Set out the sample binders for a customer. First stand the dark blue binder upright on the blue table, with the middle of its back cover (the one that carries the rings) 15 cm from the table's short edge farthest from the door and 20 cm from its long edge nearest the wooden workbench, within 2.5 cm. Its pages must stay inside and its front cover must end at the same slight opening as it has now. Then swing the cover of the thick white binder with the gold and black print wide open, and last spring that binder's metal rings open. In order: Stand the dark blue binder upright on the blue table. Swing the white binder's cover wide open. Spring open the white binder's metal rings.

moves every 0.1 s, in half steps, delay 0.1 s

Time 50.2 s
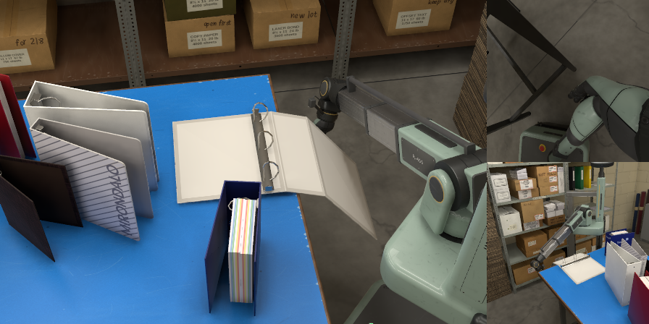C549 R553930617506548413452578540096t515488623i522605624m504606626r487606622e573874630

R493498505500508500500t500506502i500498501m500499500r500499500
R485496511500516500500t500510502i499495501m500495500r500495500
R476496519500526500500t500512501i500492501m500492500r500492500
R468494523500532500500t499510500i500491500m500490500r500490500
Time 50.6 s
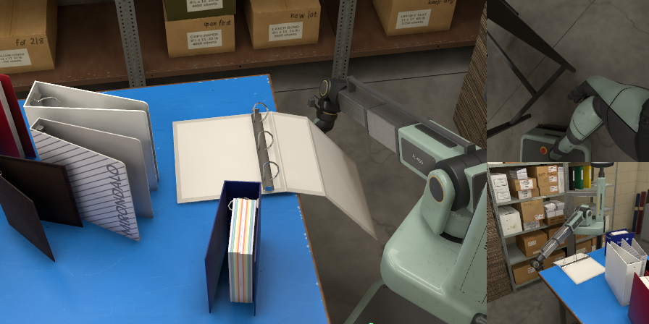C549 R551930618502549413454578542092t516495625i521601625m504603625r487603622e573874630

R464494524500538500500t499502500i500496500m500490500r500490500
R461488527500538500500t500502500i500496500m500495500r500496500
R464460533502532504500i500499500m500501500r500497500
R471428541504522508500t500508500i500496500m500501500
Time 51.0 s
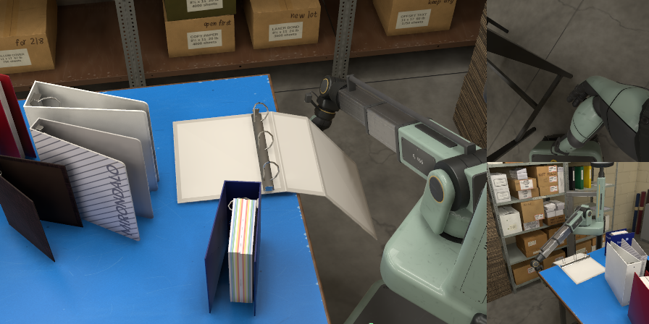C549 R545929622486548414463578550078t515501625i521594626m504593625r488593622e573873630

R481394544504506514500t500499500i500499500m500498500r500499500
R491374545506492515500t500501500i500498500m500499500
R495362543506484518500t500509500i500494501m500496500
R496356541506478518500t500498500i499500500m500500499
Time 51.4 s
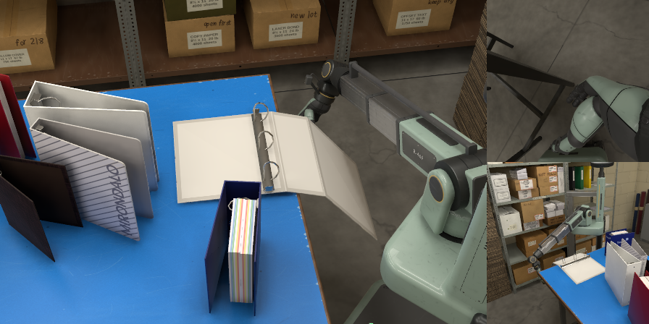C549 R542914628480549415460574553074t515503625i521592625m504593626r488592622e574863634

R495354537506476518500t500504500i500497500m500497500
R489354535507474519500t500494499i500502499m500499500
R484354531507474519500m500499500
R478354526509472521500m500501500
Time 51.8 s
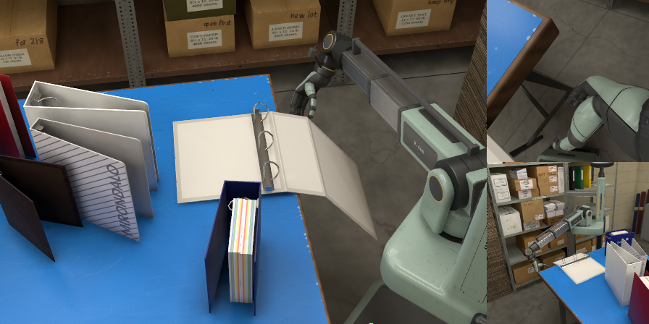C549 R541892634486551415447568550070t515505625i521589625m504590625r488592622e574845640

R470354520508470522500i500501500
R463356510509468523500
R449360499509466523500
R438366484511464525500
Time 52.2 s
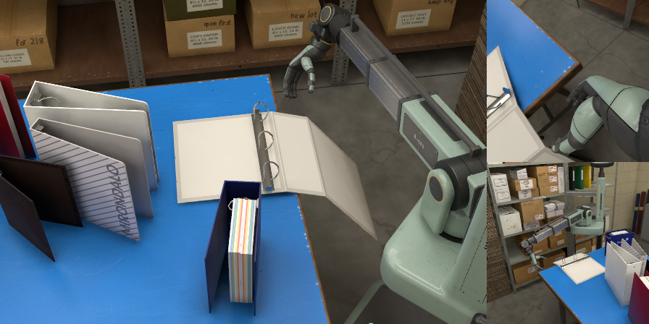C549 R537870637493554416432559544074t515502624i521591625m504591625r488592622e571827645

R425378468511460525500
R418392452512458526500
R412410434512458526500
R411428419512458526500
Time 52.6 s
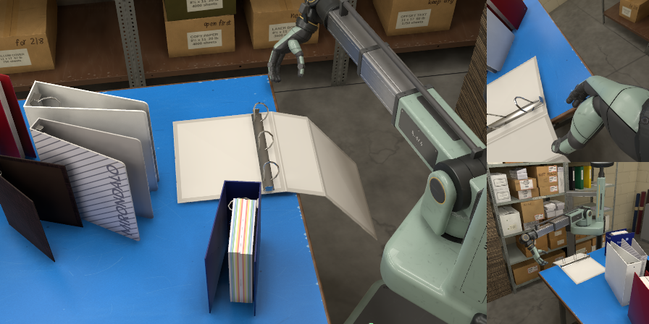C549 R527852632503559420417546532074t515502624i521591625m504591625r488592622e561812644

R412448402511458525500
R414462391511456525500
R419478379509456523500
R424490373509456523500
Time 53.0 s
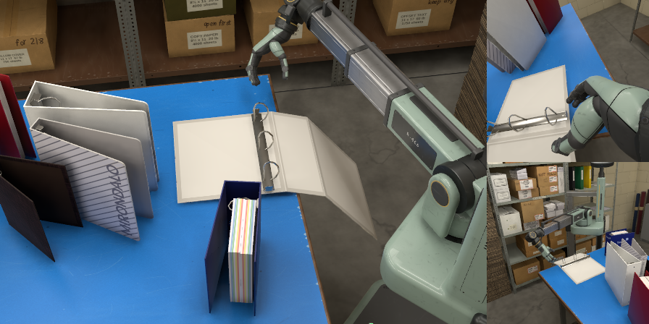C549 R514844618512565425407533514074t515502624i521591625m504591625r488592622e548804634

R432502367508458522500
R438508366509460521500
R448512372507462519500
R458514386507468516500
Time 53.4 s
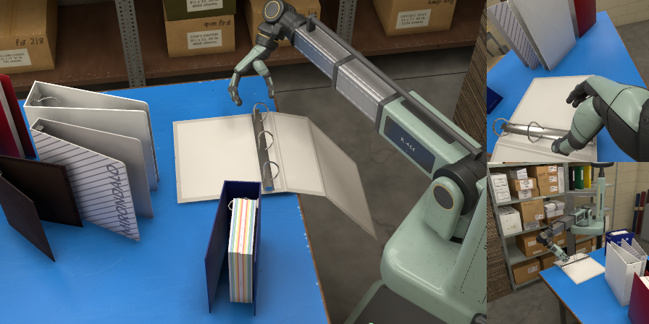C549 R504844598521571432403522494074t515502624i521591625m504591625r488592622e536804619

R468512408504474514500
R476510430504480511500
R483506455
hold
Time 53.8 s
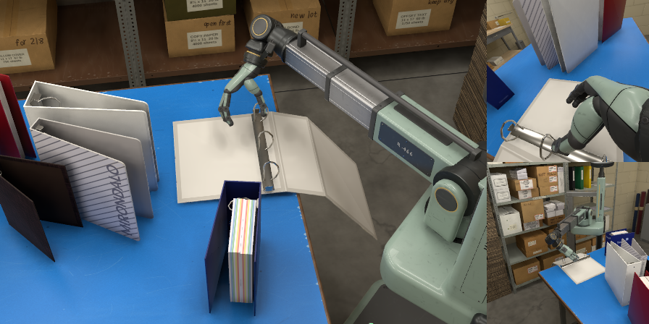C549 R499846584525574438403516480074t515502624i521591625m504591625r488592622e529806606

hold
hold
hold
R504516493
R507532482
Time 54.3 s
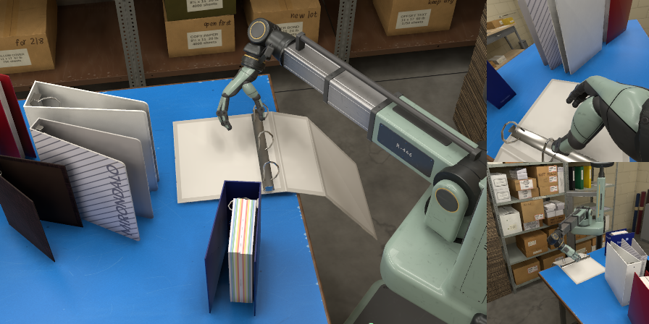C549 R498847582525575438403515479074t515502624i521591625m504591625r488592622e528807603

R510548472
R511556468
R513554466
R513548469500498500500
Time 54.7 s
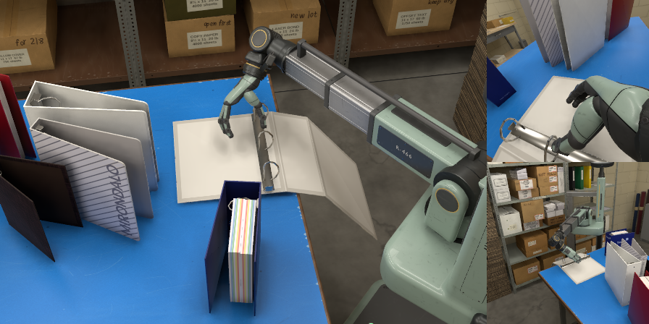C549 R499852579525575438403515479074t515502624i521591625m504591625r488592622e529812600

R513542469
R512538471
R509532477500500497500
R506524484501500493500
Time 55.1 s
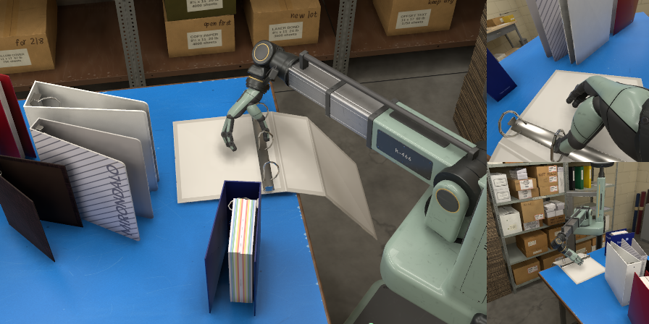C549 R501860574525575438404515478074t515502624i521591625m504591625r488592622e531818596

R502516491502500491500
R498512496502500491500
R497514497502500488500r499500500
R497514497500500487500r498501500
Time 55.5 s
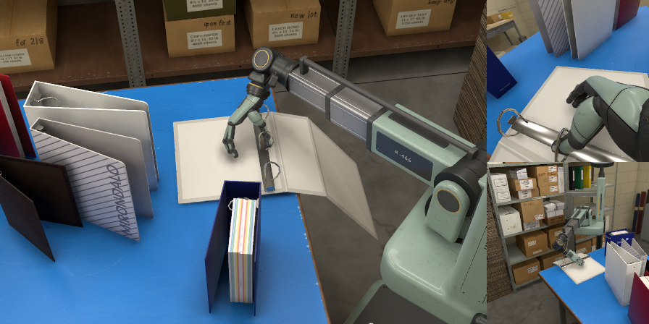C549 R502862572527574439404518478074t515502624i521591625m504591625r489591621e531819594

R497516497500500487500
R498518499502500486500r497503501
R498520499500500484500
R498520499500500484500r494504502
